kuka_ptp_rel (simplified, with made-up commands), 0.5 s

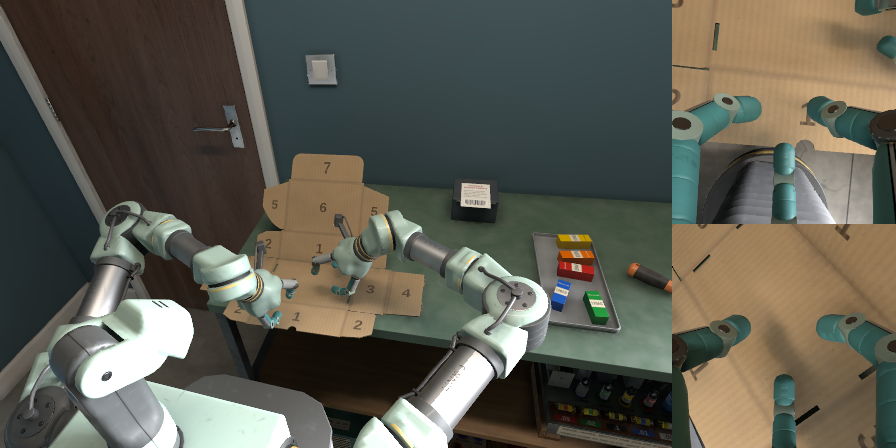R joints 101 37 -97 98 -83 57 -70, 552 -36 869, 16 64 -75, 39 -74 -54, 56, tips 0 -36 147, 31 18 147, -31 18 147. L joints 104 20 -85 133 -149 127 16, 431 46 887, 54 0 -84, 54 -77 34, 39, tips 0 28 146, 24 -14 146, -24 -14 147. Torso joints 174. Base. Camera -129 -316 1580, 74 27 -61, 28 -96 -9

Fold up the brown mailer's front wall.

R: PTP_REL {A1 -2.23, A2 -1.99, A3 1.73, A4 -8.30, A5 8.06, A6 4.96, A7 5.84}
L: PTP_REL {A1 3.39, A2 -10.95, A3 -6.03, A4 -4.31, A5 4.21, A6 -0.96, A7 10.50}
L: GRIP(39.7)
SET_torso({t1 -1.0})
